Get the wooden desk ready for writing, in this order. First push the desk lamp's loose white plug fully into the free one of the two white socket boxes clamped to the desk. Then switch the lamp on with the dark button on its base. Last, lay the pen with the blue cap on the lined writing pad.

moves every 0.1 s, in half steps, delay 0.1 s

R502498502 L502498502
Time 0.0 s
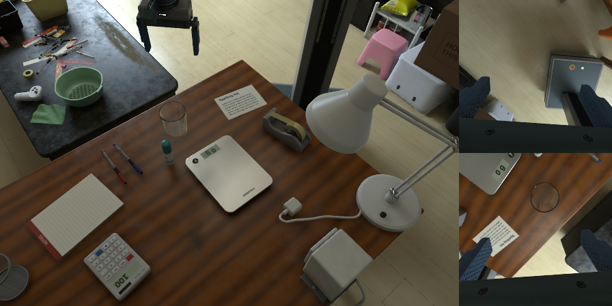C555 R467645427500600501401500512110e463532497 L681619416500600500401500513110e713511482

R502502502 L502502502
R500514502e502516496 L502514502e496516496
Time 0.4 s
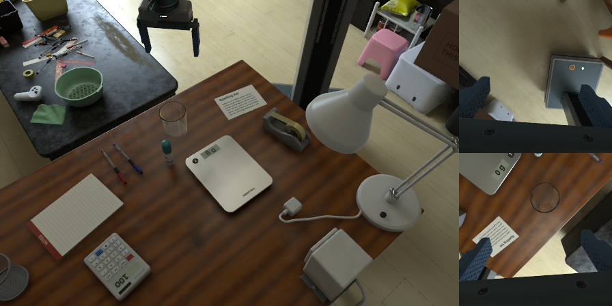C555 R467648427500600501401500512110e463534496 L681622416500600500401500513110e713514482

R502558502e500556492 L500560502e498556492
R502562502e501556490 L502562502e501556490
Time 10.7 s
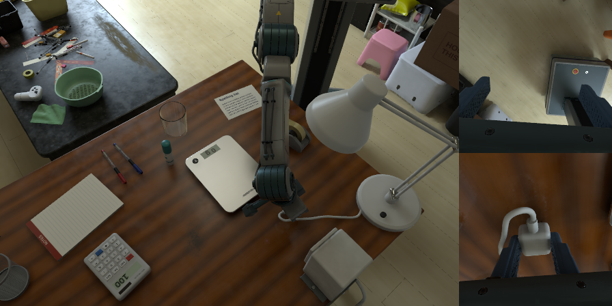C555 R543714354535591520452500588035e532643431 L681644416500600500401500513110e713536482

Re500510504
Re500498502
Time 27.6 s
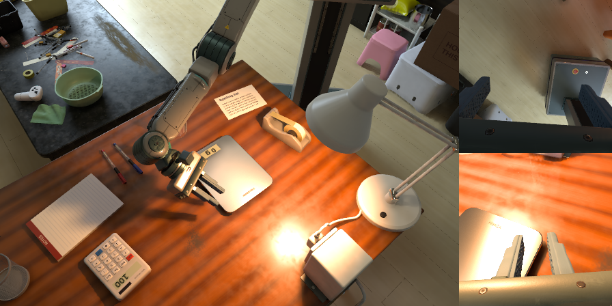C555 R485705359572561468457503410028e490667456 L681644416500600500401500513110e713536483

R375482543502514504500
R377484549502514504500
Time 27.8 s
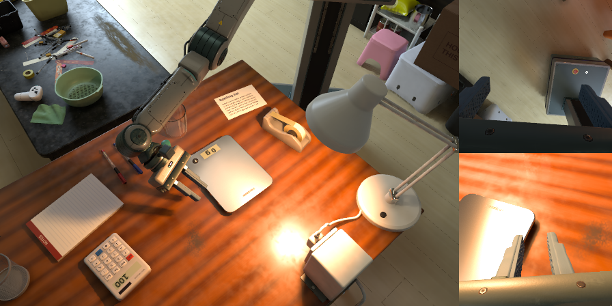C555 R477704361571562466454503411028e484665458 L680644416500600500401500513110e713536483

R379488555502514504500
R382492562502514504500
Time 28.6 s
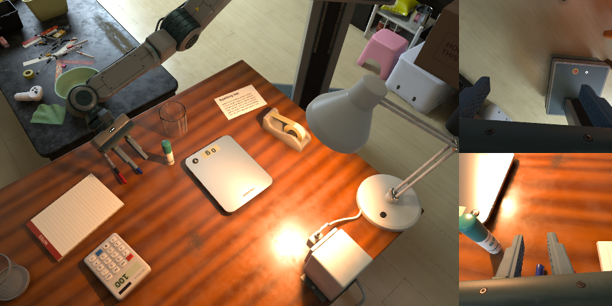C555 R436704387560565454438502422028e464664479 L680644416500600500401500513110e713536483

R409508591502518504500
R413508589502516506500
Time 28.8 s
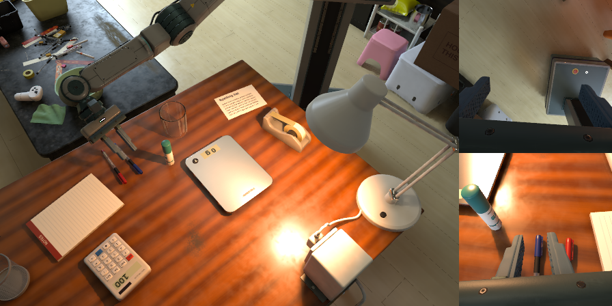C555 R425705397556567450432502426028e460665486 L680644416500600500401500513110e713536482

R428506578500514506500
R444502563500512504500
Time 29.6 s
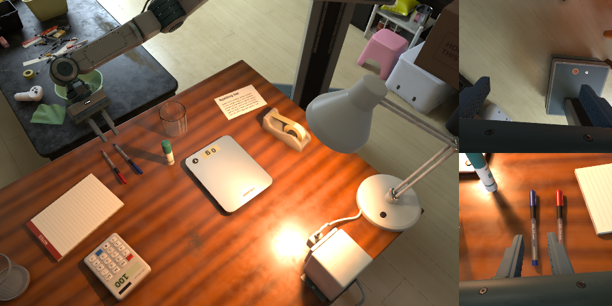C555 R416706407551568447428500431028e455664497 L680644416500600500401500513110e713536482

hold
R504496502
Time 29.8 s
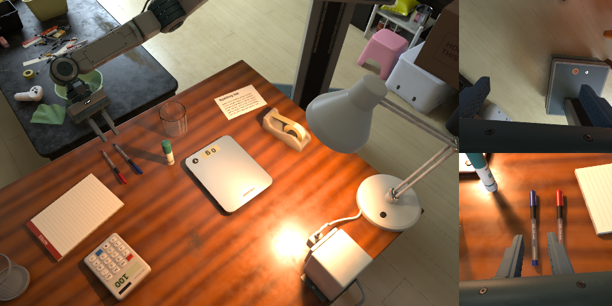C555 R416706407551568447428500431028e455664497 L680644416500600500401500513110e713536482

R506496502
hold
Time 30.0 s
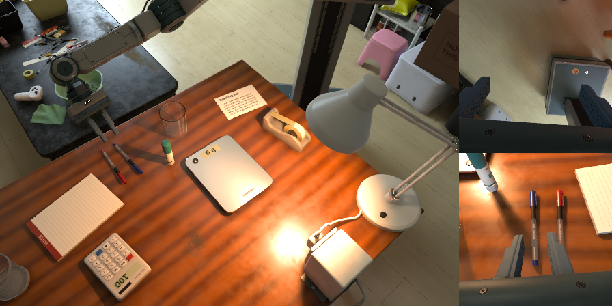C555 R416706407551568447428500431028e455664498 L680644416500600500401500513110e713536482

hold
hold
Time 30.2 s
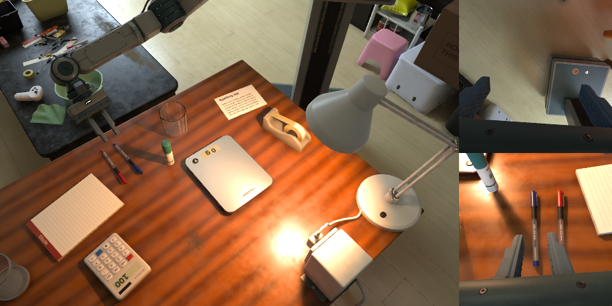C555 R416706407551568447428500431028e455665498 L680644416500600500401500513110e713536482

R508510496500502500500
R514526493
R521542489502504500500
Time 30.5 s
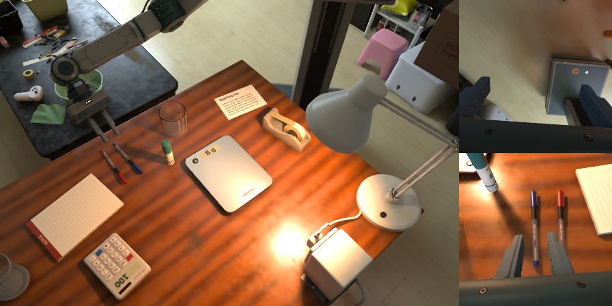C555 R417708407550568447427500431028e455666498 L680644416500600500401500513110e713536482

R521548489
R517544491
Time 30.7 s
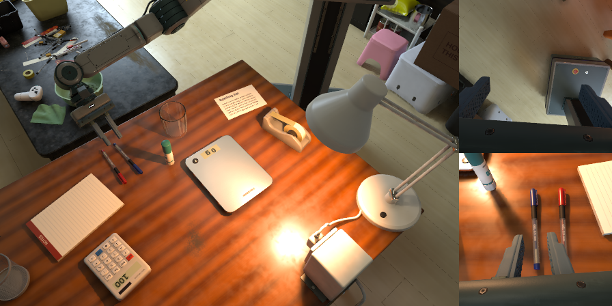C555 R419713405550568447427501432028e457667497 L680644416500600500401500513110e713536482

R510534497
R504524500
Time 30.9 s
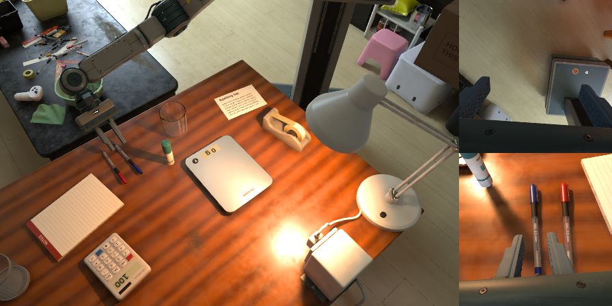C555 R420716405550568447426501432028e458668496 L680644416500600500401500513110e713536482

R504518502
R502510500
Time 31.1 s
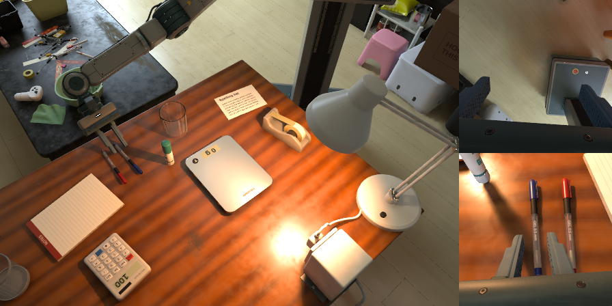C555 R420719405550568447426501432028e458669495 L680644416500600500401500513110e713536482

hold
hold
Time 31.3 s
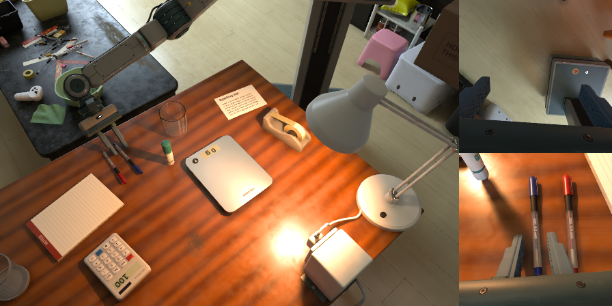C555 R420719405550568446426501432028e458669495 L680644416500600500401500513110e713536482

R502500502500500502472
hold
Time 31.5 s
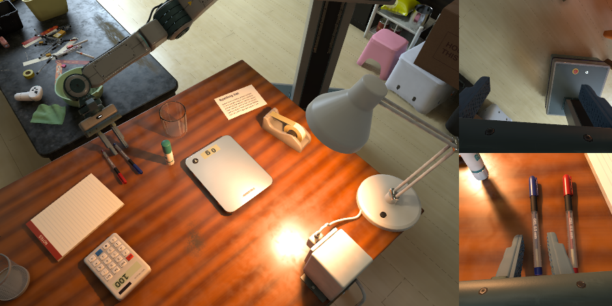C555 R420719405550568446426500432028e458669495 L681644416500600500401500513110e713536482

hold
hold
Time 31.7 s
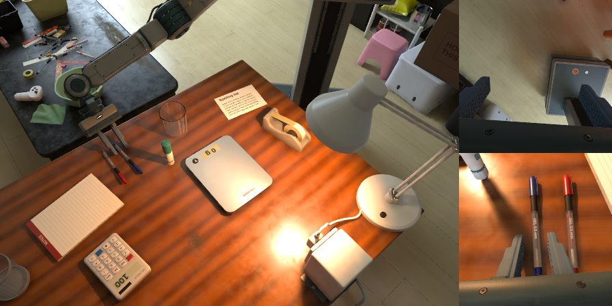C555 R420719405549568446426500432028e458669495 L680644416500600500401500513110e713536482

hold
R502500500
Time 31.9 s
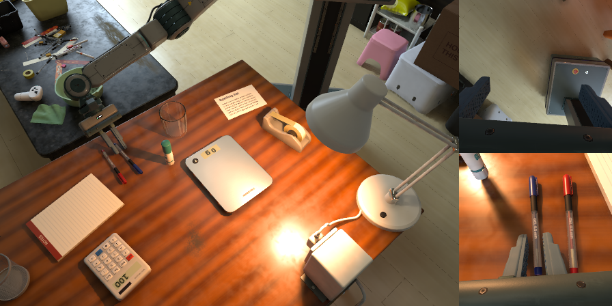C555 R420719405549569446426500432008e458669495 L680644416500600500401500513110e713536482

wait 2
R502478500
R500458498500502500500
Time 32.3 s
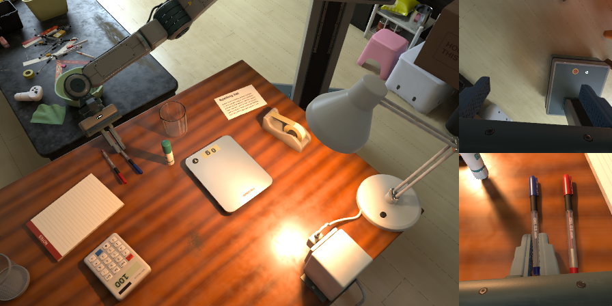C555 R420719405549568446426500432008e458669495 L680644416500600500401500513110e713536482

R496450492502512500500
R495458482504524500500
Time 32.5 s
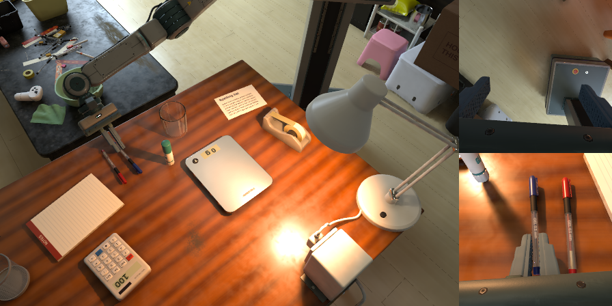C555 R419714404548569446425500434008e457669497 L680644416500600500401500513110e713536482

R494472470504534502500
R490480461504540502500
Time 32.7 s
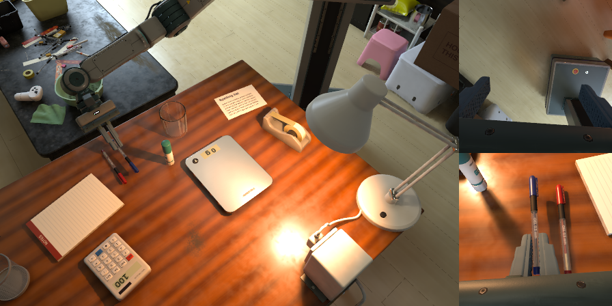C555 R419712401542570442419501442008e457669499 L680644416500600500401500513110e713536482

R488490455502544504500
R489492453502544504500
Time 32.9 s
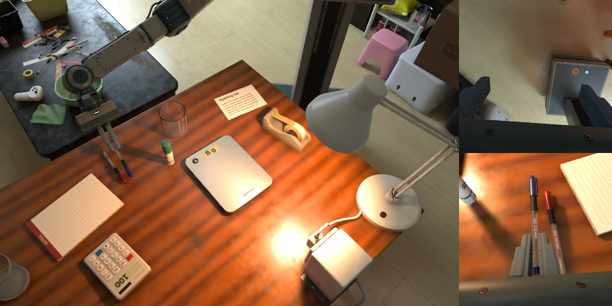C555 R418711398536571439413501450008e457671501 L680644416500600500401500513110e713536482

R489494453502544504500
R487492453500544504500
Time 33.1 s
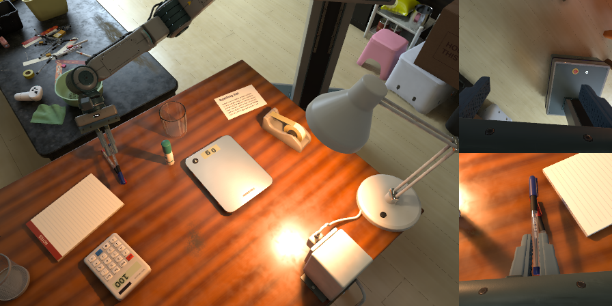C555 R417711394526572436407500463008e458672500 L680644416500600500401500513110e713536482

R487494453500544502500
R487494451498544502500
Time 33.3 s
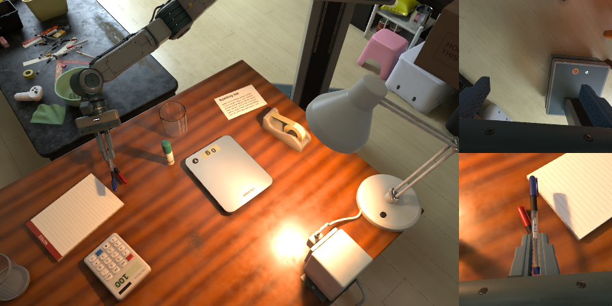C555 R415711389514573433402499479008e460674499 L680644416500600500401500513110e713536482

R487494451498544502500
R485494451498544504500
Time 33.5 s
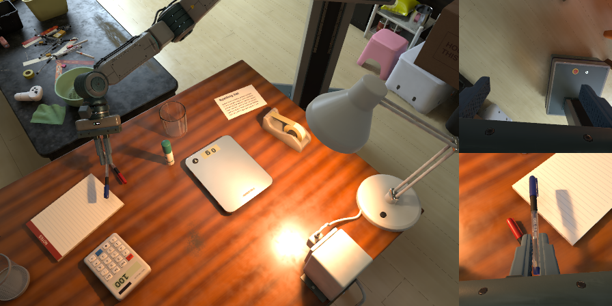C555 R414710385507572431401499490008e462675497 L680644416500600500401500513110e713536482

R483494453496544502500
R483494453496544502500
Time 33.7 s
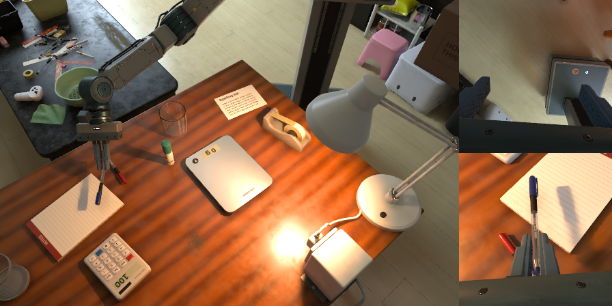C555 R412710379494572431400498507008e464676493 L680644416500600500401500513110e713536482

R481496453496544502500
R481496453496544502500
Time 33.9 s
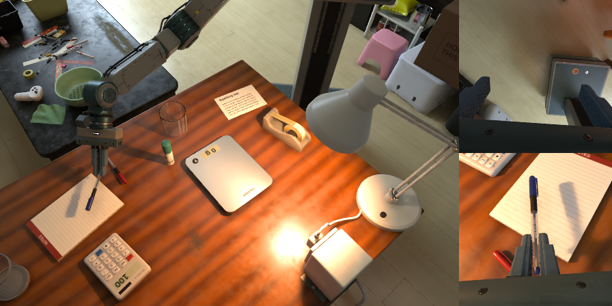C555 R410710375484571431402498521008e467677489 L680644416500600500401500513110e713536482

R479498453496544500500
R479500453496544500500
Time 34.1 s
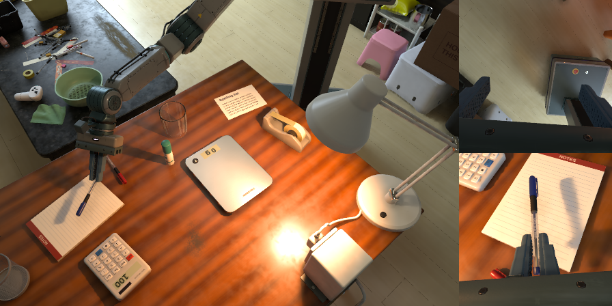C555 R408710372477570432405498531008e470676484 L680644416500600500401500513110e713536482

R478502459496544500500
R482506465496540500500
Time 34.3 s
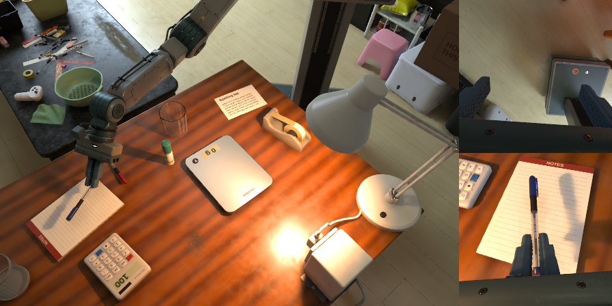C555 R406711367468569435410499544008e473675477 L680644416500600500401500513110e713536482

R487516477496530500500
R495524488498520500500
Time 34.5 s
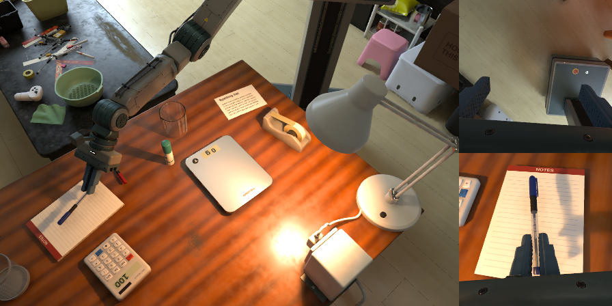C555 R404712363459568440417500556008e476673473 L680644416500600500401500513110e713536482

R498530498
R500526500
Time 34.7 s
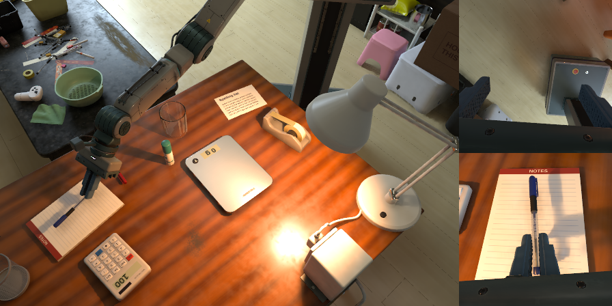C555 R404714363457568441419500559008e477673471 L680644416500600500401500513110e713536483

R500516502
hold
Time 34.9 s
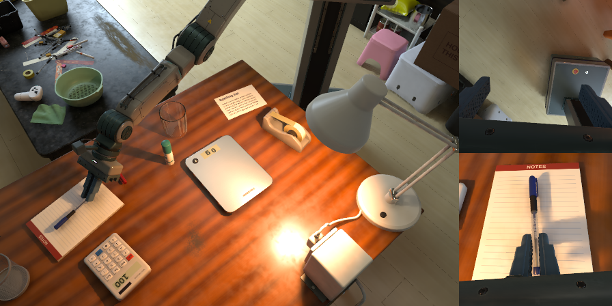C555 R403717363457568441420500560008e478673470 L680644416500600500401500513110e713536483

R502498504
hold
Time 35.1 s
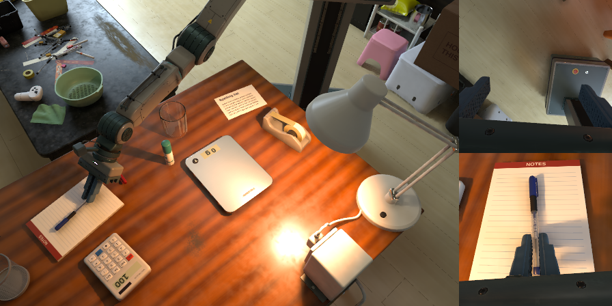C555 R403717363457568441420500560008e478673470 L680644416500600500401500513110e713536483

hold
hold
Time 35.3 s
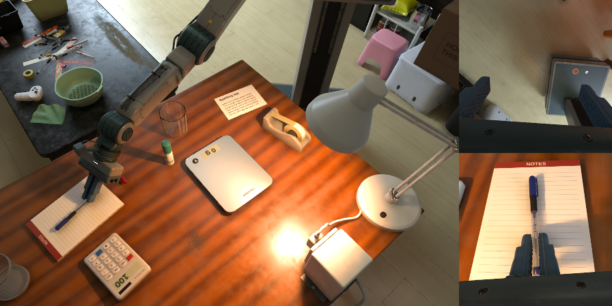C555 R404717363457568441420500559008e478673470 L681644416500600500401500513110e713536482

hold
R500498502500500500520
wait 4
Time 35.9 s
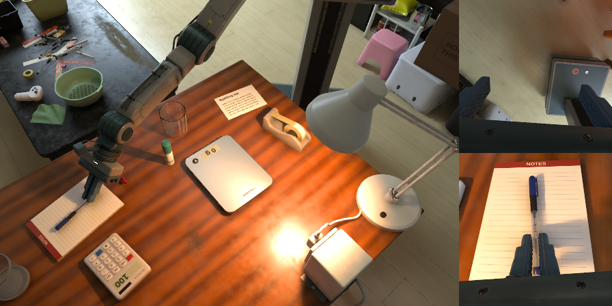C555 R404717363457568441420500559026e478673470 L681644416500600500401500513110e713536482

hold
R502488502
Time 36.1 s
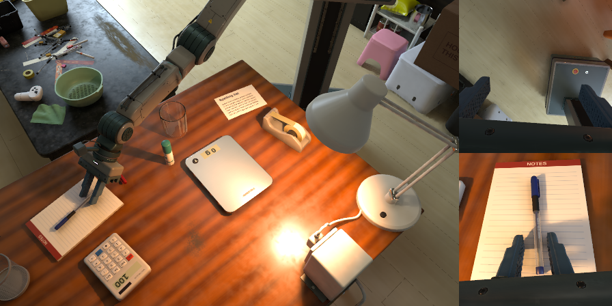C555 R403717363457568441420500559028e478673470 L680644416500600500401500513110e713536482

R502470504
R506444508
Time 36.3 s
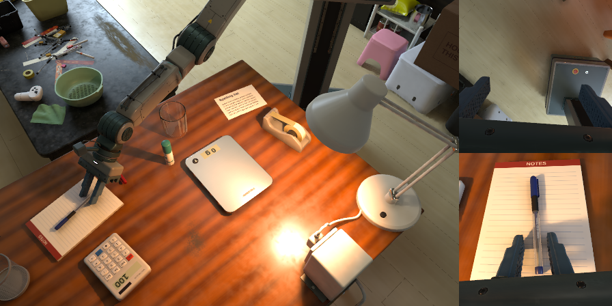C555 R404717363457568441420500559028e477673471 L680644416500600500401500513110e713536482

R513420519
R521404527
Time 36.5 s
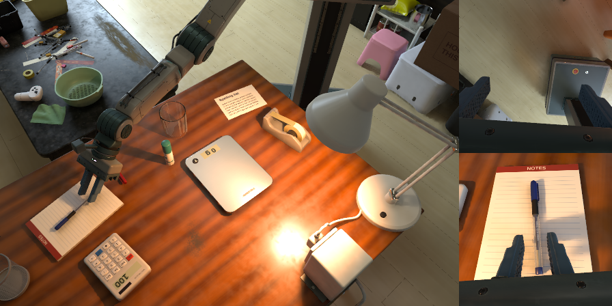C555 R404712364457568441420500560028e476674473 L680644416500600500401500513110e713536482

R522398533
R522406531
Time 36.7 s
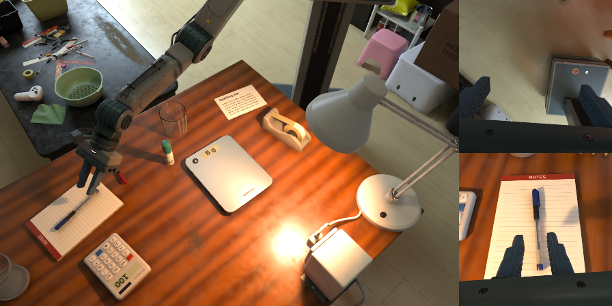C555 R406703366456568441420500560028e474676477 L680644416500600500401500513110e713536483

R519426527
R513448517
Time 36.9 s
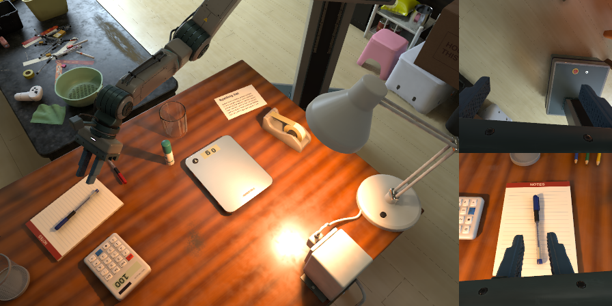C555 R408695369456568441420500559028e472676480 L680644416500600500401500513110e713536482

hold
R502488504
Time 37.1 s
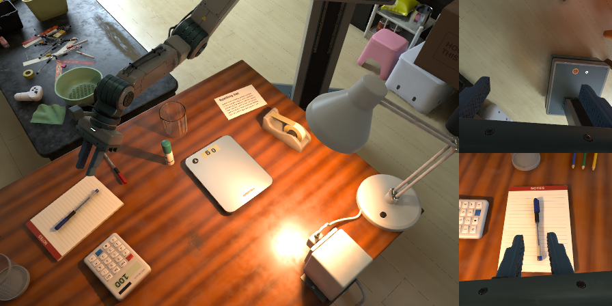C555 R409691370457568441420500559028e471676481 L680644416500600500401500513110e713536482

hold
hold
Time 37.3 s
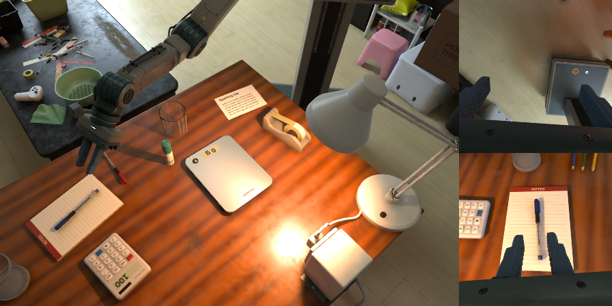C555 R409691370457568441420500559028e471676481 L680644416500600500401500513110e713536482

R502496502
hold
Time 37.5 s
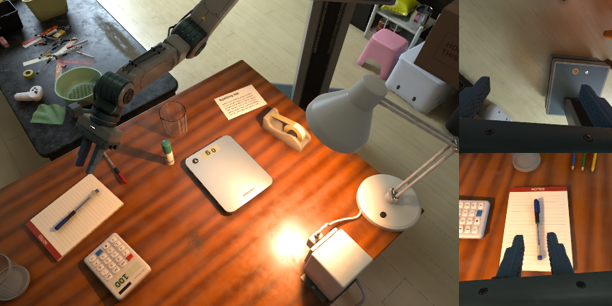C555 R409691370457568441420500559028e471676481 L680644416500600500401500513110e713536482

hold
hold
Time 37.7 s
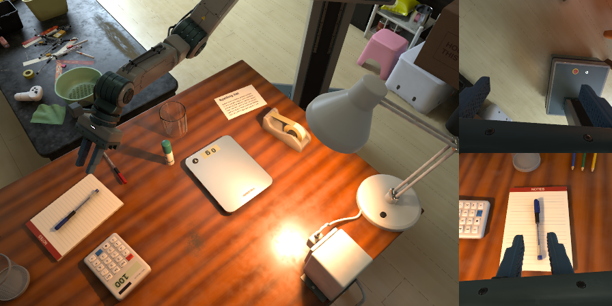C555 R409690370457568441420500559028e471676481 L680644416500600500401500513110e713536482

hold
hold
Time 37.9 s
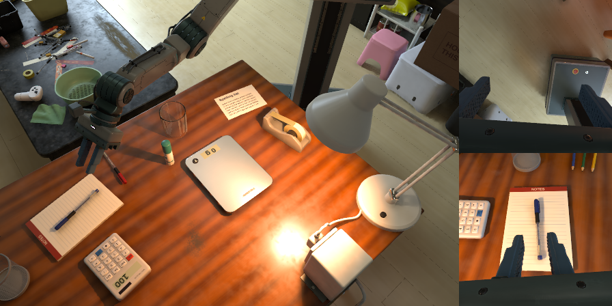C555 R409690370457568441420500559028e471676481 L680644416500600500401500513110e713536482

hold
hold
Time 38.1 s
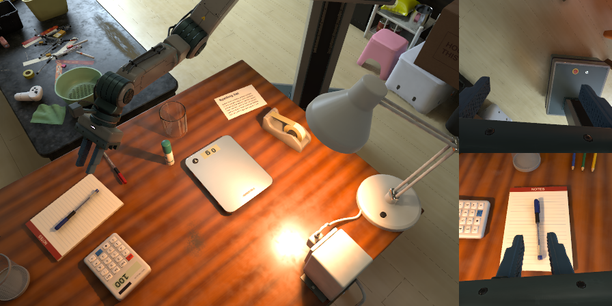C555 R409691370457568441420500559028e471676481 L680644416500600500401500513110e713536482

done
